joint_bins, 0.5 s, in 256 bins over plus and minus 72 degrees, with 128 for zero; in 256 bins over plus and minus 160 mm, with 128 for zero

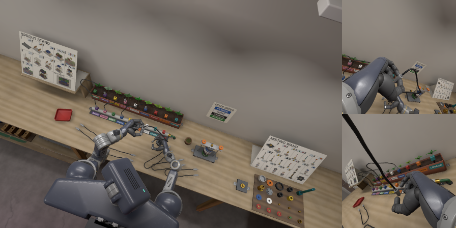R joints 17 2 -16 97 71 -54 4, 483 -15 156, 4 96 -29, 100 -1 9, 18, tips 17 23 106, 17 70 108, 6 43 75, -10 40 66, -21 39 59. L joints 12 44 -18 137 36 -98 83, 416 33 438, 27 -89 -38, -96 -26 -8, 2, tips 19 -34 106, 19 -57 108, 7 -45 62, -10 -43 56, -22 -41 51. Torso joints 567. Base. Camera -73 -116 1471, 53 3 -85, 29 -94 15

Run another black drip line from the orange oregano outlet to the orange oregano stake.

126 128 127 128 128 132 128 29 129 131 128 128 123 128 128 128 128 128 128 128 128 128 128 128 128 128 128 128 128 128 0 128 128 128 128 128 128 128 128 128 128 128 128 128 128 128 128 128 128 128
